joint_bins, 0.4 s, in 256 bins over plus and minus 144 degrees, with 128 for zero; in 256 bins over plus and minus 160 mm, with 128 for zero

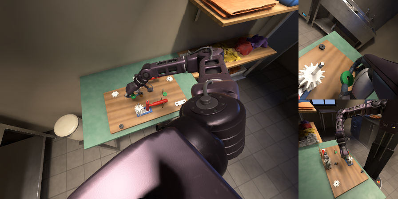R joints 52 63 -82 107 84 -37 -32, 415 -176 143, 1 -1 -100, 40 92 -1, 16, tips 15 19 91, 15 58 91, 5 38 54, -8 35 47, -18 35 43. Torso joints 808. Base. Head -39 62. Camera 101 -44 711, 37 -30 -88, -64 -77 0

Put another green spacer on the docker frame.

129 128 129 131 139 114 103 4 128 128 128 128 128 128 128 128 128 128 128 128 128 128 128 128 128 128 128 128 128
